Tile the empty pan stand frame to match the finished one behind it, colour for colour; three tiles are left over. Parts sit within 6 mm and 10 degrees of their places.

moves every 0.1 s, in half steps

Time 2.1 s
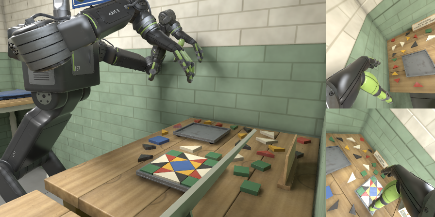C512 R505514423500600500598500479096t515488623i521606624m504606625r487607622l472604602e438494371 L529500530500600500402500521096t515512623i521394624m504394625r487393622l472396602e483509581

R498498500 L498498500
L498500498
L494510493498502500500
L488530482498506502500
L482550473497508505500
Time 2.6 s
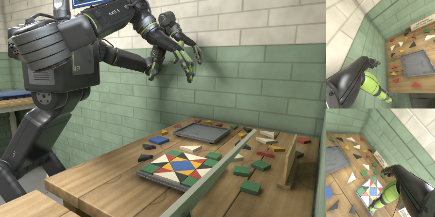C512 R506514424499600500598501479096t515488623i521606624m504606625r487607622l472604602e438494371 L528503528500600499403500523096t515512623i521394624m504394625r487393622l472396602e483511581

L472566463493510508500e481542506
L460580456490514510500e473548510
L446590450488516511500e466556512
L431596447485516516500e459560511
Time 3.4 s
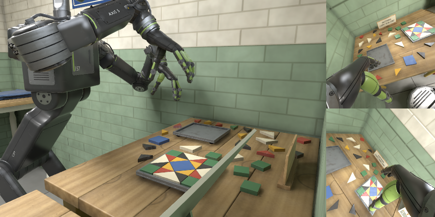C512 R505514423499600500598501479096t515488623i521606624m504606625r487607622l472604602e438494371 L498541506475595482412486546096t515512623i521394624m504394625r487393622l472396602e465535586

L389552459481514525500e445540512
L398538465480512523500e449532511
L412526474482508520500e455526512
L431516482487506517500e465518510
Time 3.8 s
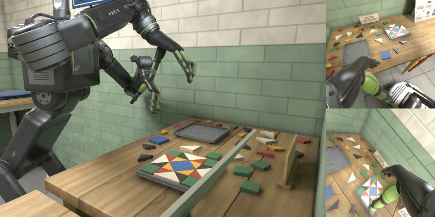C512 R505514423499600500598501479096t515488623i521606624m504606625r487607622l472604602e438494371 L475551498458586471420479556096t515512623i521394624m504394625r487393622l472396602e454542589

L450506488492504512500
L472502494495502507500
hold
hold
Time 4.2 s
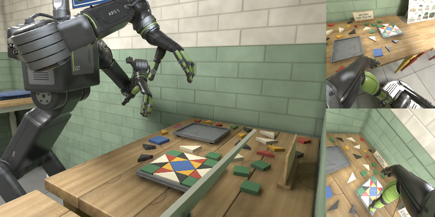C512 R505514423500600500598501479096t515488623i521606624m504606625r487607622l472604602e438494371 L468552496452582469422477558096t515512623i521394624m504394625r487393622l472396602e451544590

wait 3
L498496502
hold
hold
L498498500
hold
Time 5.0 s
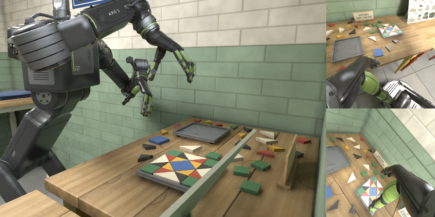C512 R505514423499600500598501479096t515488623i521606624m504606625r487607622l472604602e438494371 L468552496452582469422477558096t515512623i521394624m504394625r487393622l472396602e451544590

L496504501
L494510499500498500500e487512495
L492518500e477522491
L490524502502496502500e471526488
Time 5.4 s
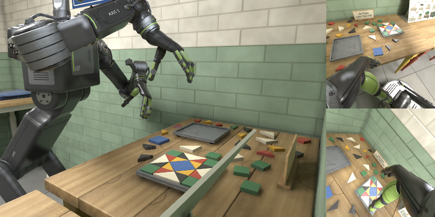C512 R505514423499600500598501479096t515488623i521606624m504606625r487607622l472604602e438494371 L467555496452582469422476557096t515512623i521394624m504394625r487393622l472396602e448546589

L487532505505494503500e462530486
L483538506505494503500e451534484
L479544507505492505500e441536482
L474550512508490507500e430534478
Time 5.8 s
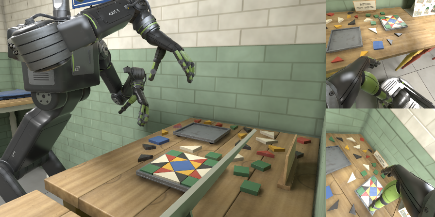C512 R505514423499600500598501479096t515488623i521606624m504606625r487607622l472604602e438494371 L464564498451581469419471552096t515512623i521394624m504394625r487393622l472396602e437553586

L469554517510490506500e419532477
L463558520512488508500e411528474
L455562526517486511500e402522474
L446564534519484514500e396514474
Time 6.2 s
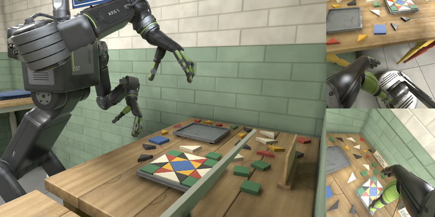C512 R505514423500600500598501479096t515488623i521606624m504606625r487607622l472604602e438494371 L455578503447580472418460540096t515512623i521394624m504394625r487393622l472396602e417559581

L439562540520484516500e392504472
L430560546523484520500e389494471
L419558552527486521500e389482471
L412552558529486522500e391472470
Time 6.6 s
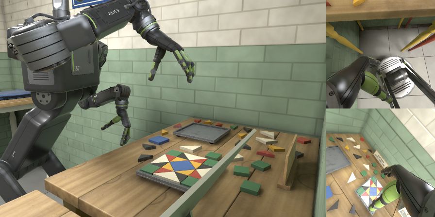C512 R505514423500600500598501479096t515488623i521606624m504606625r487607622l472604602e438494371 L438591515438576480422441521096t515512623i521394624m504394625r487393622l472396602e392558575

L407542561530486524500e395464470
L401534561528488527500e403458470
L398524559528492527500e414454472
L402514558528492527500e424452471
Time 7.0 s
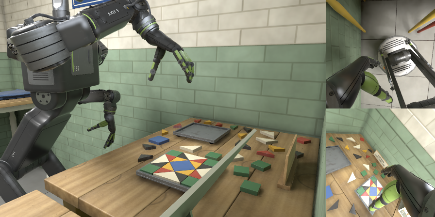C512 R505514423500600500598501479096t515488623i521606624m504606625r487607622l472604602e438494371 L418598527427567488433426502096t515512623i521394624m504394625r487393622l472396602e370549568

L408506555526494527500e435450473
L415498549524496524500e446452477
L425494541521496522500e455458479
L438492534518496519500e465464481
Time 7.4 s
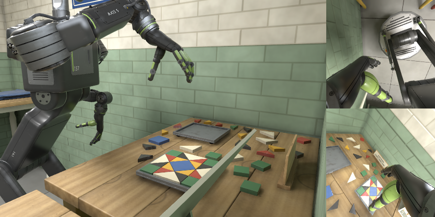C512 R505514423500600500598500479096t515488623i521606624m504606625r487607622l472604602e438494371 L397597539415552495449416482096t515512623i521394624m504394625r487393622l472396602e357538563

L451490527514498515500e472470486
L465492520510500510500e482480492
L482494510505500505500e491490496
Le498496498
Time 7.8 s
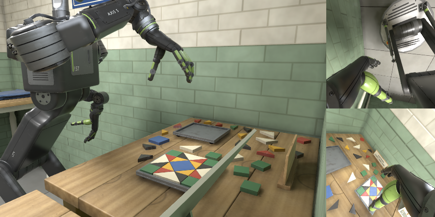C512 R505514423500600500598500479096t515488623i521606624m504606625r487607622l472604602e438494371 L390595542412547498455414477096t515512623i521394624m504394625r487393622l472396602e352533561

hold
hold
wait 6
Rm500499500
Ri498500500m500485500r500492501l500499501
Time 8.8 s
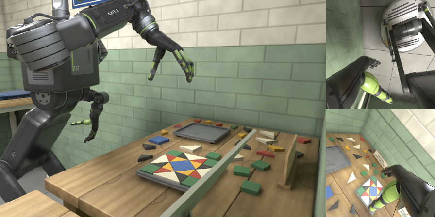C512 R505514423500600500598500479096t515488623i521606624m504605625r487607622l472604602e438494371 L390595542412547498455414477096t515512623i521394624m504394625r487393622l472396602e352533561

Ri496500500m500453485r500462496l502480507
Ri495500500m501445465r502437471l505448498
Rm502458453r502446450l507437471
Ri498500500m502482464r502473451l505458452
